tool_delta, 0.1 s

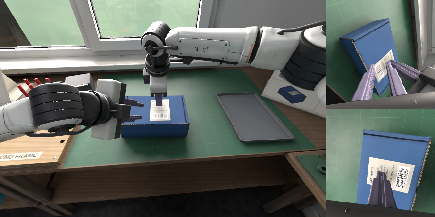R -16 366 423, -1 97 25, 2 25 -97, 0. L -81 325 332, 30 68 67, 13 -72 68, 29. Base. Head -5 43. Camera 1229, 0 69 73, 100 0 0

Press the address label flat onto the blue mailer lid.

R500510514499500500504 L551506481503497503535 B500500500
